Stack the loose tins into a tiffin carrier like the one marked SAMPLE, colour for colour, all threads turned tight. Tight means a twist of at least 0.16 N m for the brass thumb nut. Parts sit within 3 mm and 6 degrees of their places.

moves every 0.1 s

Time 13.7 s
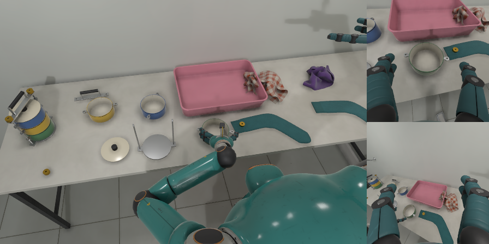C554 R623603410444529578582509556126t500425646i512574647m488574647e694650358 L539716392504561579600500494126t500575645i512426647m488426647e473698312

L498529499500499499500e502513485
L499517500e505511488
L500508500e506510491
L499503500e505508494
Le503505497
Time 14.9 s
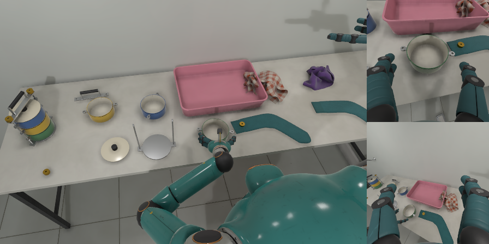C554 R623603410444529578582509556126t500425646i512574647m488574647e694650358 L539727393504561579600500495126t500575645i512426647m488426647e476705306

L501519514
L501521516
L501520515500501501500e506500505
L501517513e504499506
L501513512500500500500e505500505
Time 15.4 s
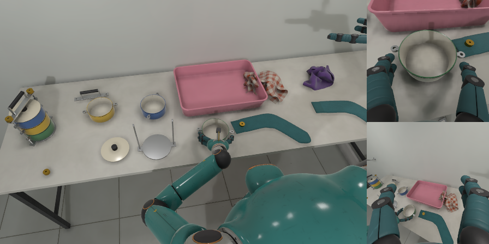C554 R623603410444529578582509556126t500425646i512574647m488574647e694650358 L539737401504561579600501495126t500575645i512426647m488426647e479706308

L501512509
L500509508
L500507505
L500504503
hold
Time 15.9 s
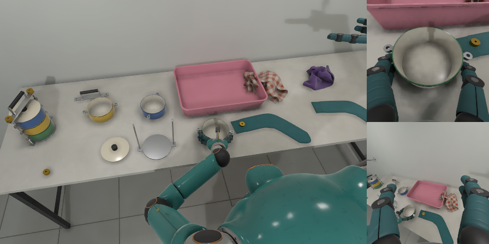C554 R623603410444529578582509556126t500425646i512574647m488574647e694650358 L539741404504561579600500495126t500575645i512426647m488426647e481707309

hold
Lt500496500i500504500m500504500
Lt500495500i500505500m500505500
Lt500495500i500505500m500505500
Lt500496500i500504500m500504500
Lt500496500i500499500m500504500
Li500499500m500504500
Lt500502500m500504500
Lt500497501i500505501m500503501
Lt500486504i500512503m500510503
Lt500476504i500519504m500517504
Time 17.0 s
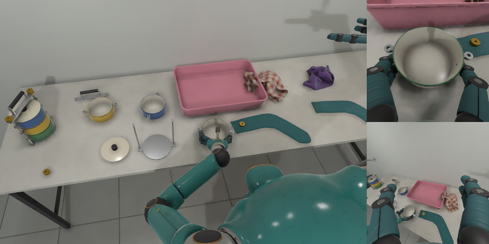C554 R623603410444529578582509556126t500425646i512574647m488574647e694650358 L539741404504561579600500495116t500567646i512433647m488435647e481707309

L500500501t500476503i500519503m500519503
Lt500476502i500519503m500519502
Li500519503
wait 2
L500498500
L500494500
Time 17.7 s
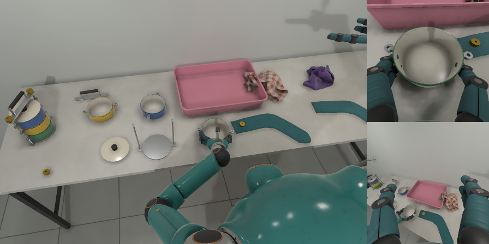C554 R623603410444529578582509556126t500425646i512574647m488574647e694650358 L539741404504561579600501495114t500566646i512434647m488437647e481707309

L500483500
L499473499e493491507
L496463497e489487508
L492457494500499500500e487485508
L488453492500498500500e486484507
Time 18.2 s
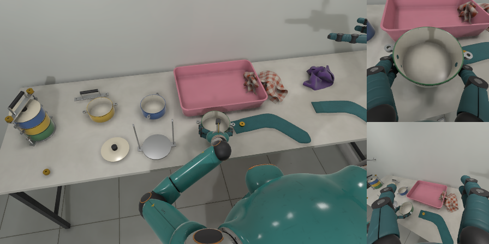C554 R623603410444529578582509556126t500425646i512574647m488574647e694650358 L537723403503561579600500496114t500566646i512433647m488437647e477702312

L486453490e485483506
L485451489500498500500e485482506
L484452489e486481507
L484452489500498500500e487480508
L484452489500498500500e488478509
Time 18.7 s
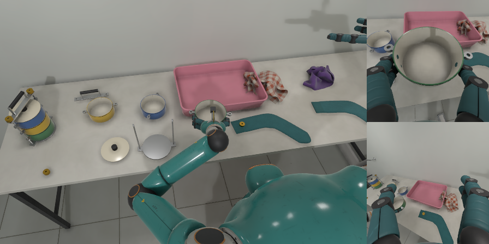C554 R622603410444529578582509556126t500425646i512574647m488574647e694650358 L528696397501561579600500499114t500566646i512433647m488437647e469692316

L483452490500498500500e489477510
L483454489500498500500e489477509
L479461486500497501500e487480503
L474469483500497501500e484484494
L467481479500496500500e479492482
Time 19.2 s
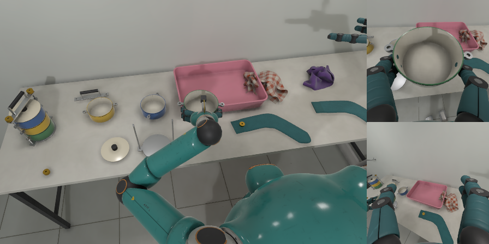C554 R623603410444529578582509556126t500425646i512574647m488574647e694650358 L516675390497561579600501503114t500566646i512434647m488437647e462681318

L461492475500495500500e475498471
L459500474500495500500e474501462
L459503474500495500500e475502457
L461511475501495500500e478506451
L464520477500496500500
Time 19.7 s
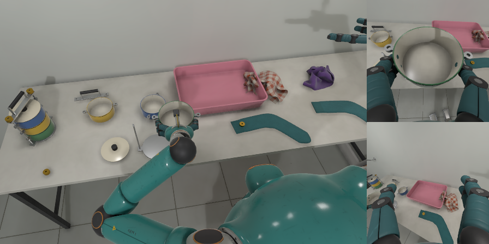C554 R623603410444529578582509556126t500425646i512574647m488574647e694650358 L496677377491561579599500512114t500566646i512433647m488437647e449681296

L467527479500496500500
L469532480500496501500
L472533482500496501500
L475529484e499504452
L482521489500498500500e500500465
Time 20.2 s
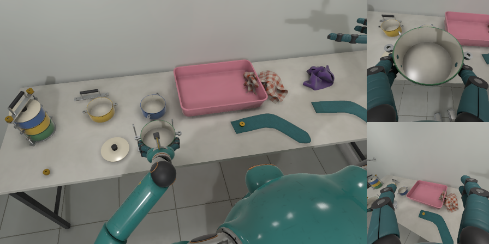C554 R623603410444529578582509556126t500425646i512574647m488574647e694650358 L479693366486561578598500518114t500566646i512433647m488437647e445687267

L490512493e501500480
L496505497e501501491
L498503499500499500500e500502497
L499500500
hold
hold
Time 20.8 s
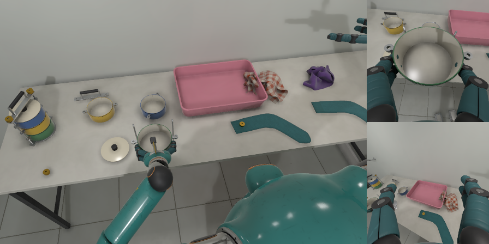C554 R622603410444529578582509556126t500425646i512574647m488574647e694650358 L476697364484561578598500520114t500566646i512433647m488437647e446687262

hold
hold
L499500506
L498501513501500500500
L496502523
L493502531501501500500
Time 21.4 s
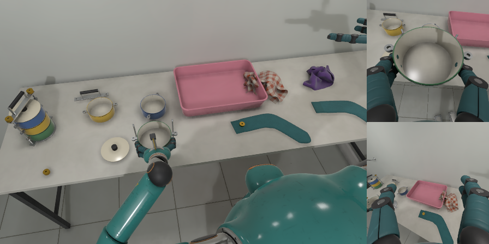C554 R623603410444529578582509556126t500425646i512574647m488574647e694650358 L475698370484561578598500520114t500566646i512433647m488437647e446689266

L493502535502501499500e503503525
L494502532e503502524
L495501526e503502520
L497499519e503501516
L498499512e502500510
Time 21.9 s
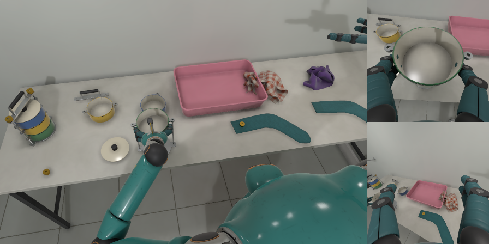C554 R623603410444529578582509556126t500425646i512574647m488574647e694650358 L472699385485560579598499519114t500566646i512433647m488437647e448690278

L499500508e501500506
L500502503
L500504501
L500506500
L500508500
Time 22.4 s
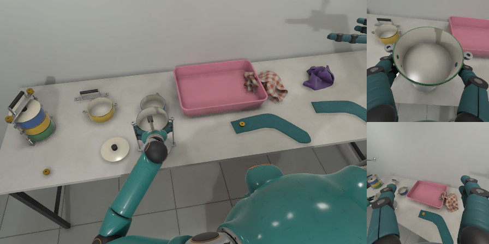C554 R623603410444529578582509556126t500425646i512574647m488574647e694650358 L472700388485560579598499519114t500566646i512433647m488437647e449691280

L500507499
L500505499
L500502500
hold
hold
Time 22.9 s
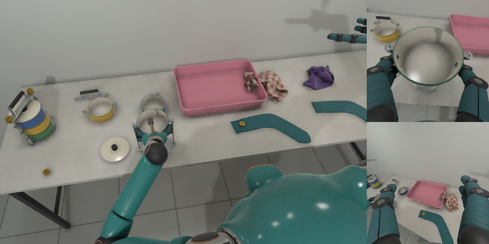C554 R623603410444529578582509556126t500425646i512574647m488574647e694650358 L472703388485560579598499519114t500566646i512433647m488437647e450692279

L500505500
L500513500i500520503m500517502
L500524500
L500532501e508512490
L500536501e509513490
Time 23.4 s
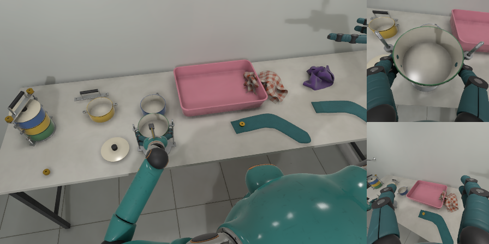C554 R623603410444529578582509556126t500425646i512574647m488574647e694650358 L472711388485560579598499519114t500566646i512433647m488437647e452696276

L500537501e510514490
L500540500e511515491
L500537501e511514492
L500533501e511512494
L500529500e510510495
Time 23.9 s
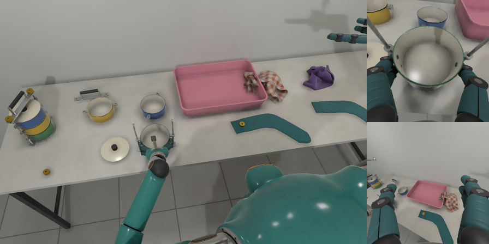C554 R623603410444529578582509556126t500425646i512574647m488574647e694650358 L472733388485560579598499519114t500566646i512433647m488437647e458704271

L499520500e507507497
L499514500e504505498
L500507501e502502500
L500504501e501501500
hold
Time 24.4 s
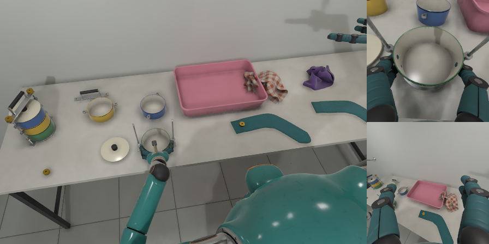C554 R623603410444529578582509556126t500425646i512574647m488574647e694650358 L472740388485559579598499519114t500566646i512434647m488437647e461706270

hold
hold
Lt500482503i500515503m500513502
Lt500494501i500505501m500504501
Lt500501500i500499500m500499500
Lt500502500i500498500m500498500
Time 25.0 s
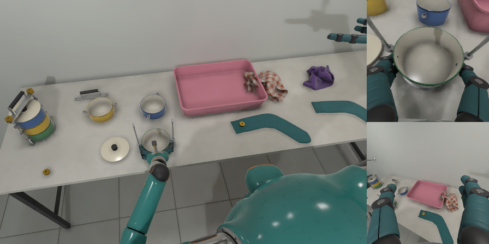C554 R623603410444529578582509556126t500425646i512574647m488574647e694650358 L472740388485560579598499519116t500568646i512433647m488436647e460706270

Lt500503500i500497500m500497500
Lt500503500i500496500m500496500
L500501500t500506500i500496500m500493500
Li500497500m500494500
hold
Lm500499500
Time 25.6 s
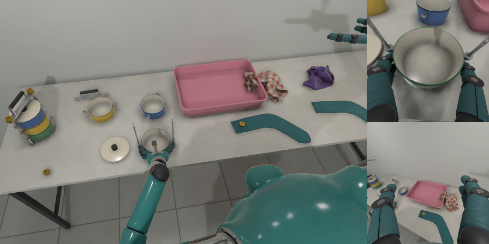C554 R623603410444529578582509556126t500425646i512574647m488574647e694650358 L472740388485560579598499519126t500576646i512426647m488426647e461706270

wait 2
L500499500
L500499498
L501498494
L502497487
L503493481
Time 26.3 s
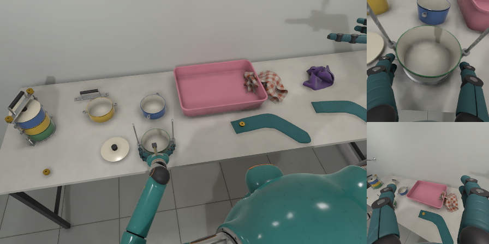C554 R623603410444529578582509556126t500425646i512574647m488574647e694650358 L473739384485560579598499519126t500576646i512426647m488426647e460706268

L503483479e493493482
L503474480e489488486
L501465487500499500500e486485494
L496461493
L485466496500497500500
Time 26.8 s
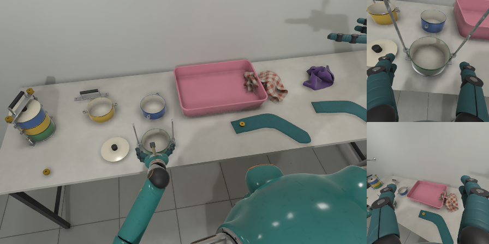C554 R623603410444529578582509556126t500425646i512574647m488574647e694650358 L472722377484559579598499520126t500576646i512426647m488426647e454700262

L473476496500495500500
L461487495500493500500e489485491
L453496494501491500500e491486487
L450500493501490500500e494489487
L450500493500490501500e495491489
